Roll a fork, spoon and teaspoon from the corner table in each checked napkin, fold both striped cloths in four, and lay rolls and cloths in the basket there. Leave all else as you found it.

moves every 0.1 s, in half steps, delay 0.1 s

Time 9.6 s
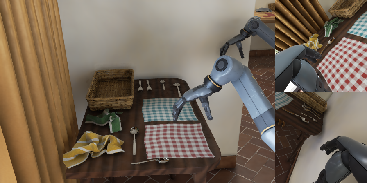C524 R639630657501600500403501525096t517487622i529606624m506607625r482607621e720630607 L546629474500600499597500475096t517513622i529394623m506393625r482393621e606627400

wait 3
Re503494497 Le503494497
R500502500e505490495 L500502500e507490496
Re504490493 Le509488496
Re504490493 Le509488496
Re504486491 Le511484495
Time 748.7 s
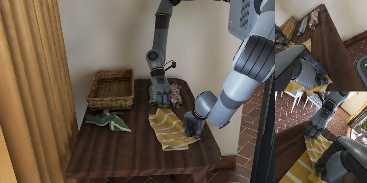C524 R527646532506600500516499401000t516535622i523544622m506548625r487547621e540534610 L553663499500600501529501404000t515465624i523453624m506452625r487452621e568556410

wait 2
L498514500
Lt507466484
L498514500
hold
L500514500
R498500500 L500514500
hold
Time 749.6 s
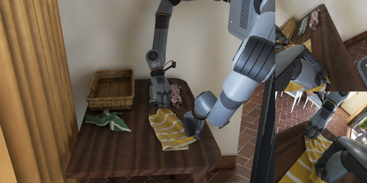C524 R527646532506600500516499401000t516535622i523544622m506548625r487547621e540534610 L553663499499600501529501404000t514464624i523454623m506452624r487452621e568556410

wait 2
L500512500
L500510498
hold
L500508500
L500504498
hold
L500504500
hold
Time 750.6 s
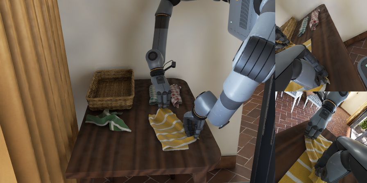C524 R527646532506600500516499401000t516535622i523544622m506548625r487547621e540534610 L553663499499600501529501404000t513463624i523454623m506452625r487452621e568556410

hold
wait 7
L498496500
L496488498
L496484498
L496482500
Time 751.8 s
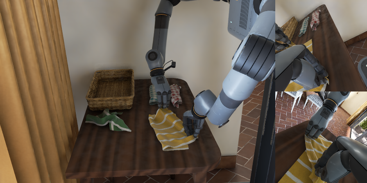C524 R527646532506600500516499401000t516535622i523544622m506548625r487547621e540534610 L552661499500600501529501404000t513463624i523455623m506451625r487452621e567555410

L492482499500506500500
L489482495500512500500
L487482493498514500500
L487482489498512498500
R500498502 L484482488500512498500
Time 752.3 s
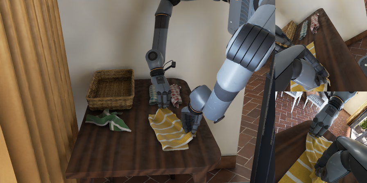C524 R527646532506600500516499401000t516535622i523544622m506548625r487547621e540534610 L550656498499600500521501402000t513463624i523455623m506451625r487452621e564549410

R500498504 L480482486500514500500
R500496504 L478482482500514500500
R500498504 L480484482500512500500
L489490489498508498500
hold
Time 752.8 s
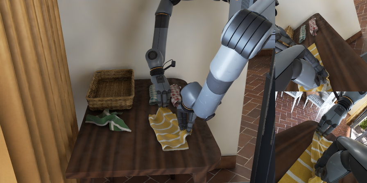C524 R527645533506600500516499401000t516535622i523544622m506548625r487547621e540533611 L545651494500600500509500400000t513463624i523455623m506451625r487452621e559540411

L498500502500500500500
hold
R502498500
hold
hold
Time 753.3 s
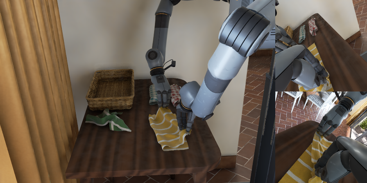C524 R527645533506600500516499401000t516535622i523544622m506548625r487547621e540533611 L545651494500600500509500400000t513463624i523455623m506451625r487452621e559540411

hold
R493492505 L487490495500502498500
R487484512500502498500 L473480491500504496500
R483484514 L465476490500504496500
R483486512500502496500 L465478492502504496500
R483486510 L465480492502504496500
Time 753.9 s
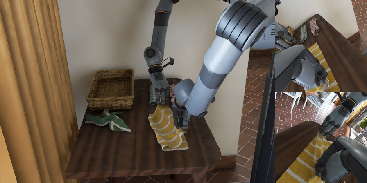C524 R525643535506600500515499401000t516535622i523544622m506548625r487547621e540531612 L540648493502600500506500400000t513463624i523455623m506451625r487452621e557536412

R481486506502502498500 L465480492500504496500
R480488504502502496500 L465480492500504496500
R480490504 L463482492500504496500
R478490505500500496500 L463484494500504496500
R478490505 L463484496500504496500
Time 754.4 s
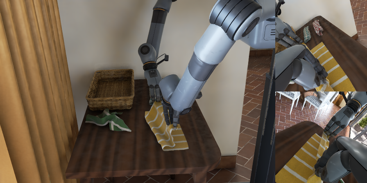C524 R520639536510600500513499401000t516535622i523544622m506548625r487547621e540528611 L530642490506600500502500400000t513463624i523455623m506450625r487452621e554530414

R478492505502500496500 L463484496499504494500
R478492503502500496500 L463486496499502494500
R476492501500500496500 L461488496501500494500
R474492499500500496500 L461488496501500494500
R474494499 L462488498499500494500
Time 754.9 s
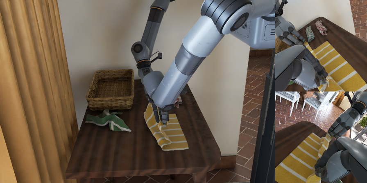C524 R514637537514599500514498401000t516535622i523544622m506548625r487547621e538527609 L520639490512599500500500400000t513463624i523455623m506450625r487452621e550528419

R473496497502500498500 L460488501500500496500
R473496495500500496500 L460488501500500496500
R475496495500500496500 L462490500499500494500
R485498496 L476494501
hold
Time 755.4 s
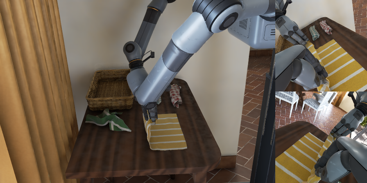C524 R506635536517598500514498401000t516535622i523544622m506548625r487547621e536529604 L509635490517598500500500400000t513463624i523455623m506450625r487452621e545528425

hold
hold
hold
hold
hold
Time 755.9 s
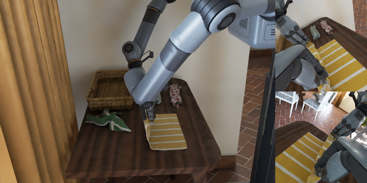C524 R506635536517599500514498401000t516535622i523544622m506548625r487547621e536529604 L509635490517598500500500400000t513463624i523455623m506450625r487452621e545528425

hold
hold
R516502502500502502500 L516502502500500504500
R531504506501502506500 L529506507501500506500
R537506510501504508500 L535508508501500506500
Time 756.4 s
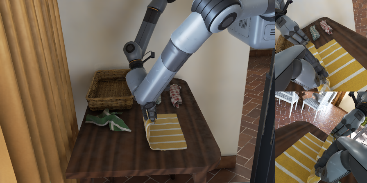C524 R508636536516599500513498401000t516535622i523544622m506548625r487547621e536529605 L511636490516599500500500400000t513463624i523455623m506450625r487452621e546528424

R537506508499504508500 L533508508501500508500
R535508506499504506500 L533510506499500508500
R533510506501502506500 L531512505499500508500
R531512505501502506500 L529514503501500506500
R531514505501502506500 L529514503501500506500
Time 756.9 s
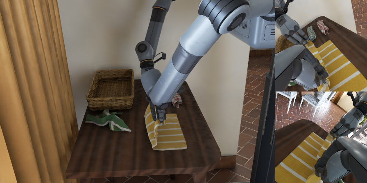C524 R517638538509600500510499400000t516535622i523544622m506548625r487547621e540527612 L519638492508600500500500400000t513463624i523455623m506450625r487452621e549528420

R531514505501502506500 L531514505501500506500
R531516505500502504500 L529516505500500504500
R529518505500500504500 L529518503500500504500
R529520503499500506500 L527520503500500504500
R528522501 L527522503500500504500
